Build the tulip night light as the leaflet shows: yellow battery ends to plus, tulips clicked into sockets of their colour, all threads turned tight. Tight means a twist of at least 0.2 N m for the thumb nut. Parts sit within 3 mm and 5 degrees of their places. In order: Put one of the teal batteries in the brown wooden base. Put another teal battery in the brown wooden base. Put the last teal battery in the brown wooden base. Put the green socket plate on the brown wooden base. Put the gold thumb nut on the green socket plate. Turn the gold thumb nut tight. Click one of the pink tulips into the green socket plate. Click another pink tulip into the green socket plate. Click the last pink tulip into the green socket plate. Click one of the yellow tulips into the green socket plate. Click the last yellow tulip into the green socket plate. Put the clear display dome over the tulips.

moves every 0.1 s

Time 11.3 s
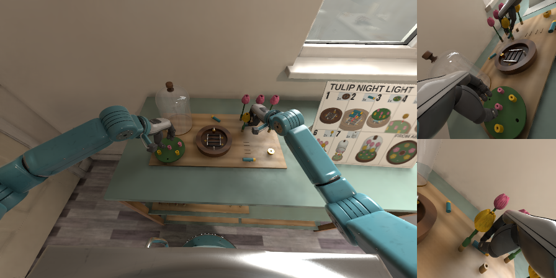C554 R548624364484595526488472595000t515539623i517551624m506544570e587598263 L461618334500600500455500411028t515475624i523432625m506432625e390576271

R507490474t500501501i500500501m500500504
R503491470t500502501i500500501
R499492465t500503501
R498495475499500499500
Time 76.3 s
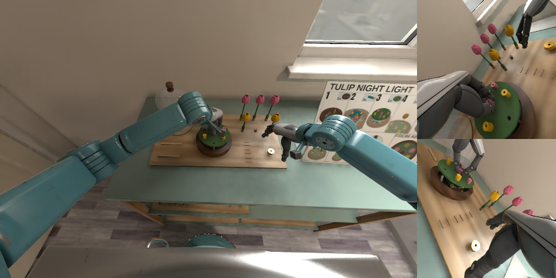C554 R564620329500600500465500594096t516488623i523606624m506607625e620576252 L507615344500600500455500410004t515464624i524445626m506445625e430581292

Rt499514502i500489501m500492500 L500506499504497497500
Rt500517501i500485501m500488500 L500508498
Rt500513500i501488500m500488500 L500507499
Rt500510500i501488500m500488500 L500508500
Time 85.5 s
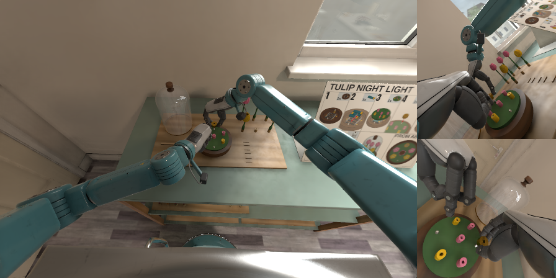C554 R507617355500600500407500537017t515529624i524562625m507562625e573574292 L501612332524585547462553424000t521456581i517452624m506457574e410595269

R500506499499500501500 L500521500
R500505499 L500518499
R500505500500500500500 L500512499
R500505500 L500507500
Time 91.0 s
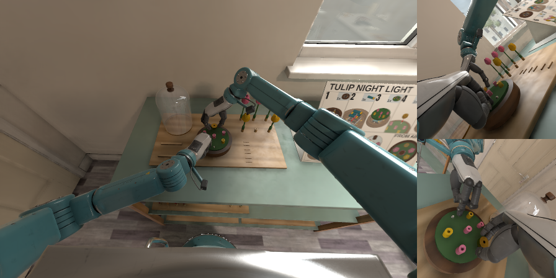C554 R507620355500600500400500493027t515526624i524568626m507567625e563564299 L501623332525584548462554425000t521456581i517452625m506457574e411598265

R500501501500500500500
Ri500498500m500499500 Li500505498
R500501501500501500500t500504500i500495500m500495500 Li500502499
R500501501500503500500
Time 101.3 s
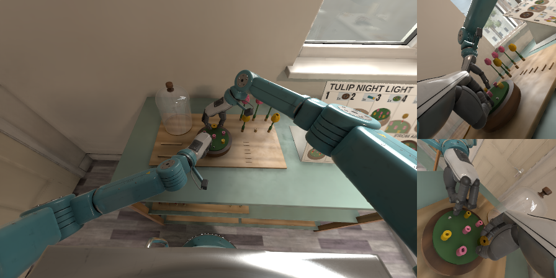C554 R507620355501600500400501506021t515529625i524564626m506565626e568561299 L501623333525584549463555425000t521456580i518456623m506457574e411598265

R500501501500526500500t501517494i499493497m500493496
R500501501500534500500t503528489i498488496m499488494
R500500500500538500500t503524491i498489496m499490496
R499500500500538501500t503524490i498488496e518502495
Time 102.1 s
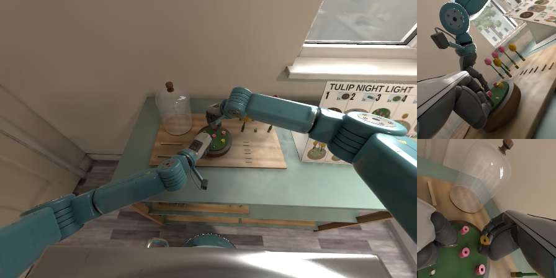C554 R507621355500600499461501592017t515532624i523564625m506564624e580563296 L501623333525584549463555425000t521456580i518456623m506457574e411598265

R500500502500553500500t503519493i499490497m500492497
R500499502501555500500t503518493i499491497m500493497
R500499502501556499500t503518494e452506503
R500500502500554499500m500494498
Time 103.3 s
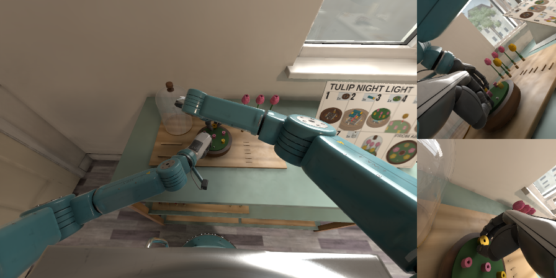C554 R507620355500600500569500573017t515531624i524563625m506563625e551566297 L501623333525584549463555425000t521456580i518456623m506457574e411598265

R501500501499492500500t500499500i500501500m500501500
R501500501500480500500t500499500i500502500m500502500 Li502511495
R501500501500468500500t499499500i500502500m500503500e534497503
R501500501499458500500i500502500 Li502510495
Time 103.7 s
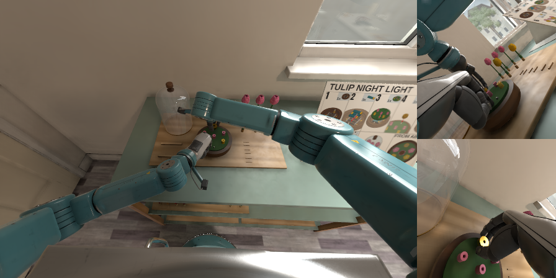C554 R507620355500600501547500588022t515528624i524565625m506565625e560566298 L501623332525584549463555425000t521456580i518456623m506457574e411598265

R501501500499452499500t499500499i500501500m500501500
R501502500499449500500i500499500e544493498 Li502509495
R501501500499448500500t500501499 Li502509496
R501500500500448500500 Li502510495
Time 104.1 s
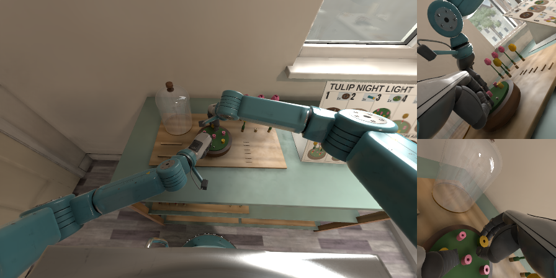C554 R507620355501600500468501595023t514528624i524565625m506566625e577562297 L501623332525584549463555425000t521456580i518455623m506457574e411598265

R500501500499449501500e520482500
R500501501499454501500
R500499502500460501500
R500500501500463501500
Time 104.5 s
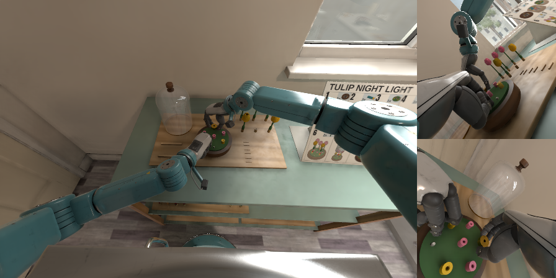C554 R507620355501600500418501557023t514528623i524565625m506566625e581557298 L501623333525584549463555425000t521456580i518456623m506457574e411598265

R500500501500463501500 Li502511495
R500501501500462500500
R500501501500465500500
R499500500500469500500i499499499 Li502509495
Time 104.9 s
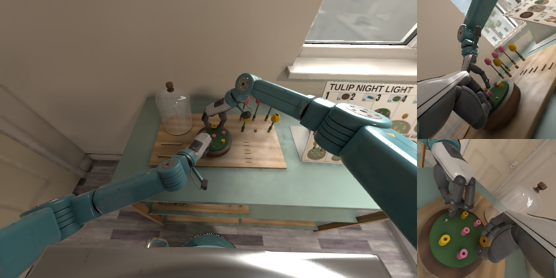C554 R507620355500600500400500509023t514528623i524565625m506566625e573560299 L501623332525584549463555425000t521456580i518456623m506457574e411598264

R499500500500479500500
R500500500500490500500
Li502508496
hold
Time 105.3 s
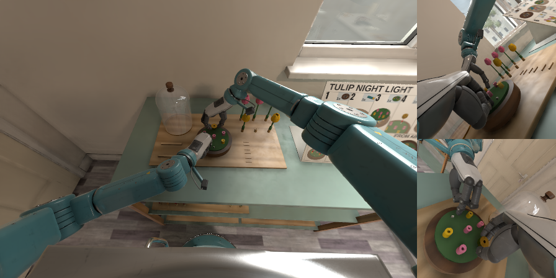C554 R507620355500600500400500495023t514528624i523565624m506566625e566560300 L501623333525584549463555425000t521456580i518455623m506457574e411598265

Rt500499501i501503502m500501501
R500501501500502500500t501498501i501499501m500496501 Li500512494
R500501501500503500500
R500501501500508500500t501512498i499495499m500495498
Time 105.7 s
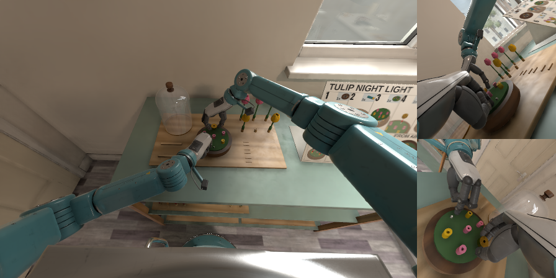C554 R507620355500600500400500498023t515526624i524564625m506564626e566560300 L501623332525584549463555425000t521456580i518456623m506457574e411598265

R500501501500514499500t503531489i498487495m499487493
R501501501500523499500t505543478i497479491m499480489e527497497
R500501501500531500500t504534485i498483494m499484493
R500500501500536501500t504532486
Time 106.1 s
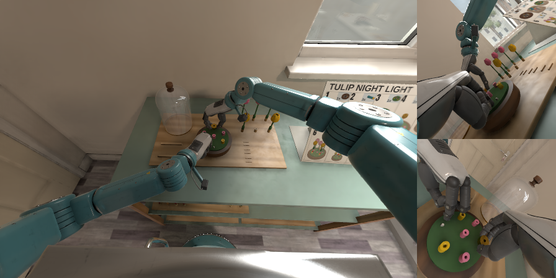C554 R507621355501600500404501528015t514532623i525562624m506563624e576559298 L501623332525584549463555425000t521456580i518456623m506457574e411598265

R500500500500538501500t505530487
R499501501500537501500t504526489i496487495m500488495
R499501501499537501500t503520493i497490497m501491497
R500501501499540500500t503515495i498493498m501494498
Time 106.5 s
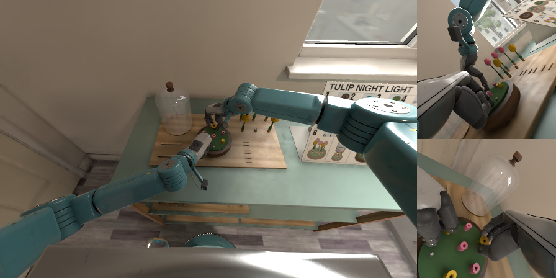C554 R507620355500600499437501578016t514532624i524563625m506563625e582556298 L502623332525584549463555425000t521456580i518456623m506457574e411598265

R500501501500545500500t503512496i499494498m500495498
R499501501501549500500t503509497i498495498m500496498
R500501502500553500500t502508498
R500500502500555500500t502513497i498493498m500494498
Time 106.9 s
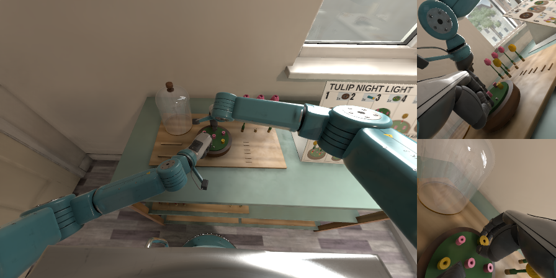C554 R507620355500600499505501600018t515530624i523563625m506563624e574561298 L502623332525584549463555425000t521456580i518456623m506457574e411598265

R500500501500556500500t503521493i498489497m500491497
R500500501500551499500t503525491i498488496m500490496e450504500
R500500501500540499500t503525491i498488496m500490496
R500500500500526499500t503523492
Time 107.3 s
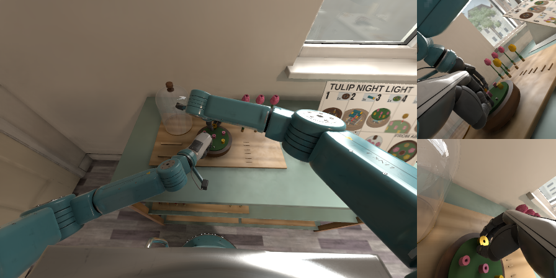C554 R507620355500600500565500576017t514530624i523562625m506562625e555563298 L502623332525584549463555425000t521456580i518456623m506457574e412598265

Rt503522493i499490497m499491497
Rt503520493i499491497m499492497
Rt503517495i499492498m500493498
R501501501500501500500t503514496i498493498m500495498
Rt503512496i498494498
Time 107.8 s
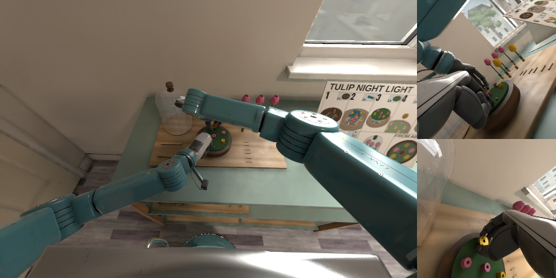C554 R507620355500600500569500572017t515530624i524563625m506563625e552564298 L502623332525584549463555425000t521456580i518457623m506457574e411598265

Rt502511497i499495498m500496498
R500501501499498500500t501506498i500497499m500498499
R500501501499496500500t500501500i500499500m500500501
R500500501500489500500t499500500i500501500m500501500
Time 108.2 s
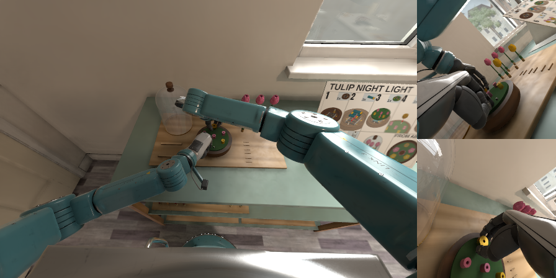C554 R507620355500600500567500574019t515529624i524563625m506563625e552564298 L502623332525584549463555425000t521456580i518457623m506457574e411598265

R500500501500477500500t499499500i500502500m500502500
R500501501500465500500t499499500i500502500m500503500e537496503
R500501501500455500500t499498500i500503500m500503500
R500501500499450500500t500498500i500502500m500503500
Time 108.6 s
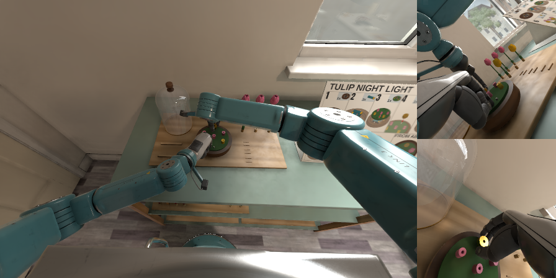C554 R507620355500600500527500596024t515527624i524566625m506566625e566562299 L502623332525584549463555425000t521456580i518457623m506457574e411598265

R500500500499448500500e542490497
R500500500500449501500
R500500501500450501500
R499500501499452501500i500501500e515483501
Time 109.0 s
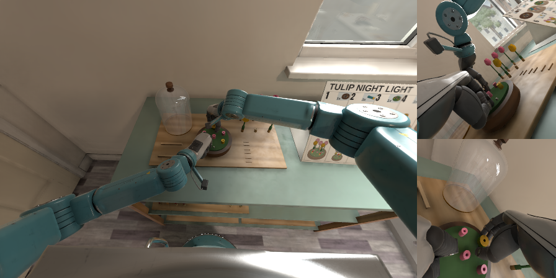C554 R507621355501600500455501589027t515525624i524567625m506568625e580559298 L501623332525584549462555425000t521456580i518457623m506457574e411598265

R499500501499457501500
R499499502500462501500
R500500502500465501500
R500500502500464501500
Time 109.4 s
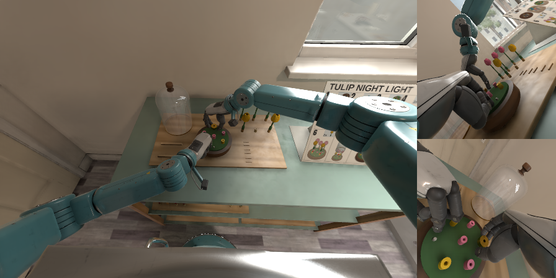C554 R507620355501600500417501555027t515525624i524568625m506568625e580556298 L502623332525584549463555425000t521456580i518457623m506457574e411598265

R499500501500463500500
R499500500500465500500
R499500500500470500500
R499501500500479500500
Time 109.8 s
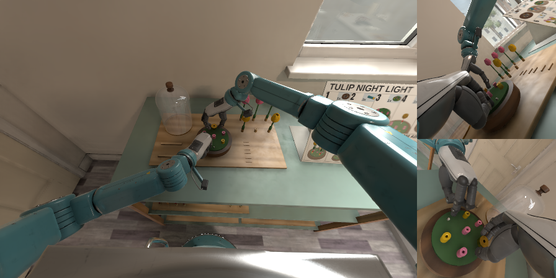C554 R507620355500600500400500503027t515525624i524568625m506568625e569559300 L502623332525584549463555425000t521456580i518457623m506457574e411598265

hold
hold
R501501501500500500500
hold
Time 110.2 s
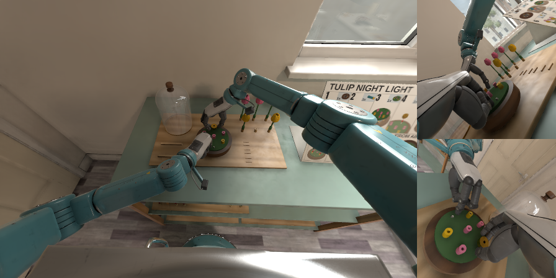C554 R507620355500600500400500495027t515525624i524568625m506568625e566559300 L502623332525584549463555425000t521456580i518457623m506457574e411598265

hold
Rt500501500
R500500501500502500500t500506500i500496500m500495500
R500500501500505500500
R500501501500511500500i500496500
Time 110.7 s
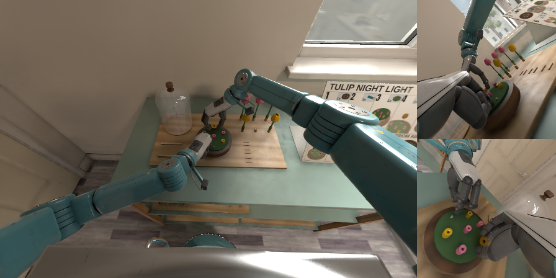C554 R507620355500600500400500498021t515529625i524565625m506565626e567559300 L502623332525584549463555425000t521456580i518457623m506457574e411598265

R500502501500517500500t501506498i499499499m500498498e521497498
R501501501500525499500t502519494i498493498m500492496
R500501501500533499500t503529488i498488496m500487494
R499500501500536500500t503528488i498486495
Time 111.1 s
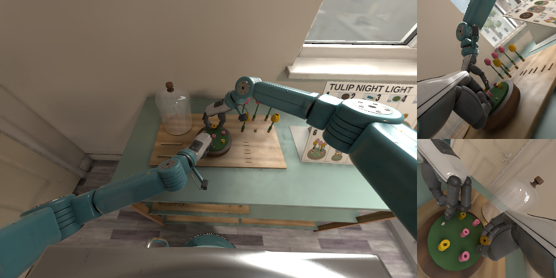C554 R507621355502600500405502532017t515532624i524564625m506563624e577557299 L501623332525584549463555425000t521456580i518457623m506457574e411598265

R499500500500536501500t504528488m499487494
R499500500500535501500t504527489e510494499
R499500501500535501500t504524490i498489496m499488495
R499500501500539501500t503522492i498490497m500489496
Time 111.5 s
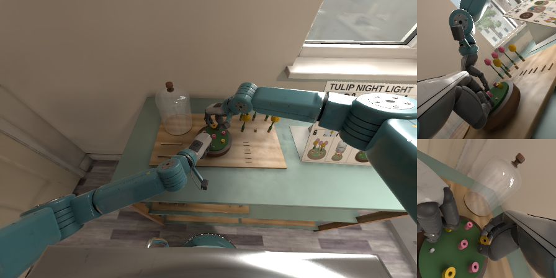C554 R507621355501600500429501570016t515532624i524564624m506563624e582554298 L502623332525584549463555425000t521456580i518457623m506457574e411598265

R499500502500545500500t503520492i498491497m500490496
R499500502500550500500t503519493m500491496
R500500502500554500500t503518494i498492498m500492497e467510504
R500500502500556500500t503518494i499492498
